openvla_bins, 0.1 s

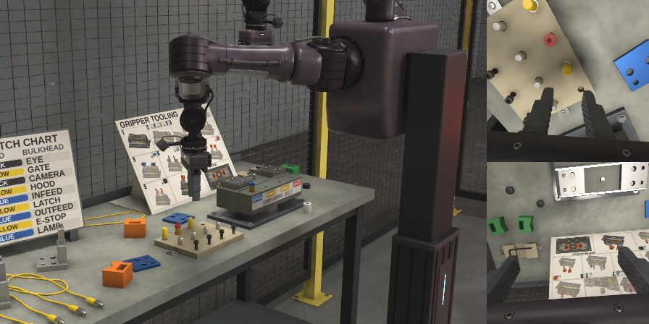R 36 -286 2101, -1 97 25, -62 19 -76, 110. L -133 87 1843, -1 97 26, -31 -25 92, 31. Base. Camera 657, 1 -97 -25

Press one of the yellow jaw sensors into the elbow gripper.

128 128 128 128 128 128 255 125 136 129 128 123 127 73 128 128 128
